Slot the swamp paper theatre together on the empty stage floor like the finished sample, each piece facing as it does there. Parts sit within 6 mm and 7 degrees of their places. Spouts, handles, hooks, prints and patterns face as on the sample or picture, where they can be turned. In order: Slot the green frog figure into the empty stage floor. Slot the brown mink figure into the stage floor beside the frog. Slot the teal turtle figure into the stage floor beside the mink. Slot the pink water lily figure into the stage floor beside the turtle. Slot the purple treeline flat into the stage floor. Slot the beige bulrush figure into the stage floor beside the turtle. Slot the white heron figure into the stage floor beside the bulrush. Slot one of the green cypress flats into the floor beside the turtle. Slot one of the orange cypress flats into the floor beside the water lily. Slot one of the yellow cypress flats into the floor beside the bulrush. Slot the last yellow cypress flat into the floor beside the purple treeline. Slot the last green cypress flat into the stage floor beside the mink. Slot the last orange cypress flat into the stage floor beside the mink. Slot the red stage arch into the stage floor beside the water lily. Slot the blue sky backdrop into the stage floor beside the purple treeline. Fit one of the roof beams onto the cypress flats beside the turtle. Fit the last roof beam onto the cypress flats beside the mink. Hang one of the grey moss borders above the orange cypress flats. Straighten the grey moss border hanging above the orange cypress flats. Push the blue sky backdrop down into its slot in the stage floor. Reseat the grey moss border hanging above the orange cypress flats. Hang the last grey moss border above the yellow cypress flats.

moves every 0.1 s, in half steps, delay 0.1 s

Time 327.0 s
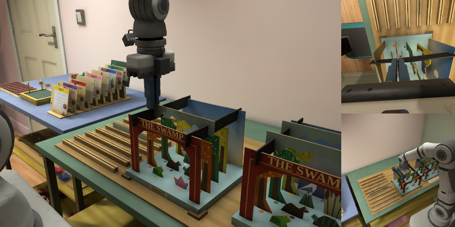C520 R489559417500600500567500574004e450442355

hold
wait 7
R500500500499500501500
R500500500496500504500
R500500500493500505500
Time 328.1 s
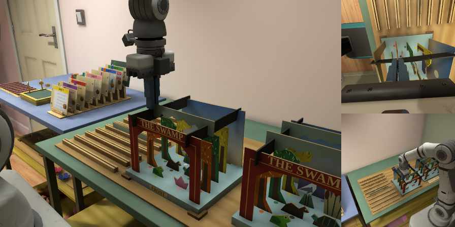C520 R488559417499600500567501574003e450442355

R500500500493500505500
R500500500493500505500
R501500499495500506500
R501500499495500506500
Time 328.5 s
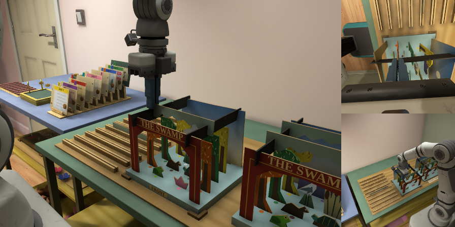C520 R488558417496600496567506574003e451442357

R499500499493500505500
R499500499495500503500
R500500500
R501500499497500503500
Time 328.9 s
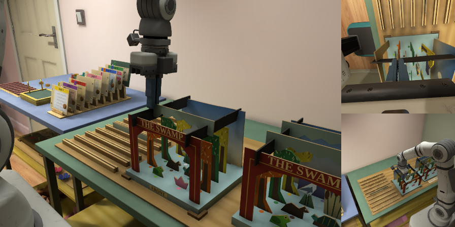C520 R488558417493599492567510574003e452443359

R500500500
hold
R500500500496500502500
R499500499495500503500
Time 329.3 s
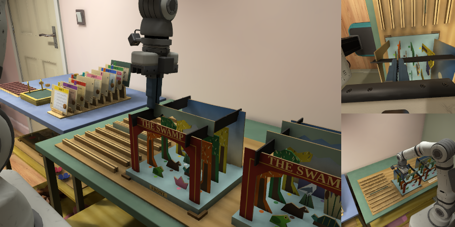C520 R489558417492599492567512574003e453443360

R500500500493500505500
hold
R500500500497500503500
R499500499497500503500
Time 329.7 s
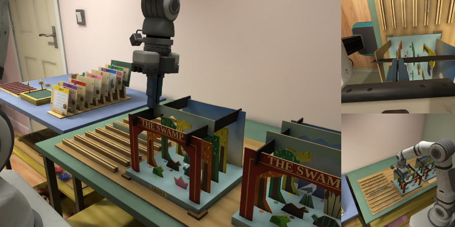C520 R489558417490599489566515573003e454444361

hold
R500500500496500502500
hold
R500500500497500503500
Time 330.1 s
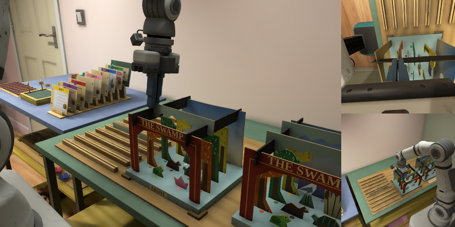C520 R489558417488599487566517573003e454444362

R501500499497500503500
hold
R500502500496500502500
hold
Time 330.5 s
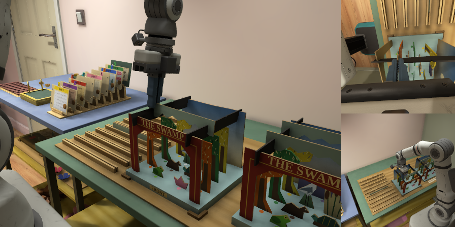C520 R489558417487598487566519573003e455445362

hold
R499500499499500501500
hold
hold
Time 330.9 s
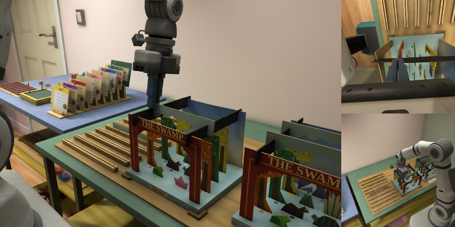C520 R488558417486598486566520573003e455445363

hold
R501500499496500502500
R501500499493500505500
R500500500492500506500
R500500500492500506500
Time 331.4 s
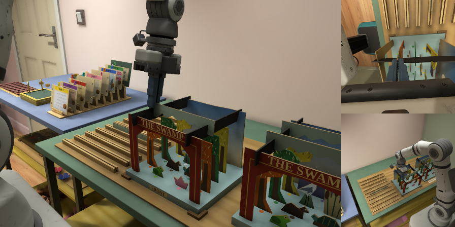C520 R489558417485597484565522572003e456446363

R500500500493500505500
R500500500495500506500
R499500499493500507500
R500500500492500506500
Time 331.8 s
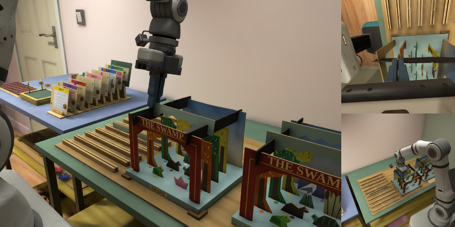C520 R489558417481596480565527571003e457447365

R500502500492500506500
R500502500493500505500
R500502497493500505500
hold
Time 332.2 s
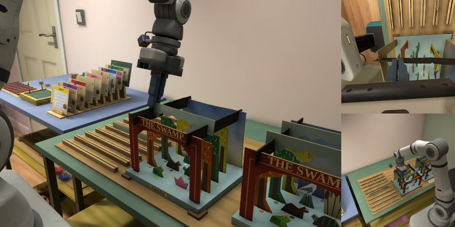C520 R489558417478595477564532570003e459448368

hold
R500500500497500503500
R500500500495500503500
hold
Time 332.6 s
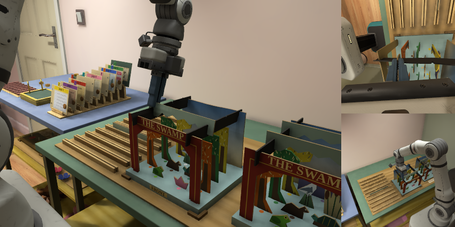C520 R489558417477594476563534570003e459448368

hold
hold
R499502499496500504500
R499502499495500506500
R499502499492500506500
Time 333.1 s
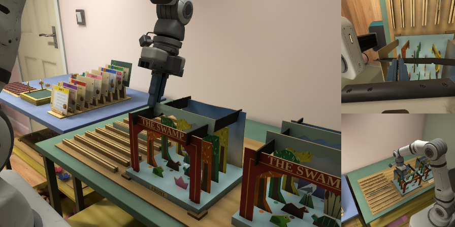C520 R489558417476594474563535569003e460449369

R500500497492500506500
hold
R500502500495500503500
R499502499495500503500
